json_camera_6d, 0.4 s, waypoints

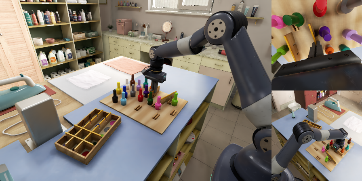R 107 0 878, -2 86 50, -80 -32 51, 3. Base. Camera 492, 2 -86 -51
{"arm": {"position": [0.107, 0.000, 0.878], "rotation": [-0.597, 0.395, -0.698, -0.802, -0.316, 0.507], "gripper": 0.003}, "base": [0.000, 0.000, 0.000]}

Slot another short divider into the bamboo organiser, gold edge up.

{"arm": {"position": [0.107, -0.012, 0.871], "rotation": [-0.597, 0.395, -0.698, -0.802, -0.317, 0.507], "gripper": 0.000}, "base": [0.000, 0.000, 0.000]}
